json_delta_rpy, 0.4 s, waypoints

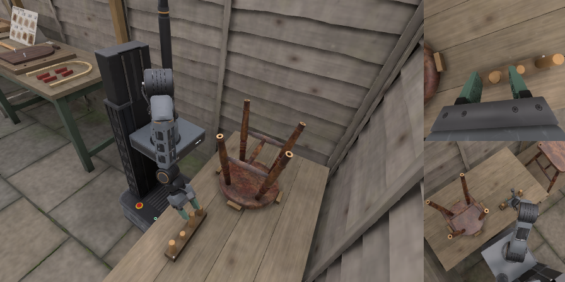R 417 -226 137, 64 -4 -77, -6 -100 0, 53. Base. Camera 735 -606 944, -41 64 -65, 81 58 6

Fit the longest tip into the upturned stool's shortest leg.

{"arm": {"position": {"x": 19.5, "y": -2.0, "z": -31.5}, "rotation": {"roll": -0.1, "pitch": 0.0, "yaw": 0.0}, "grip": 0.38}}
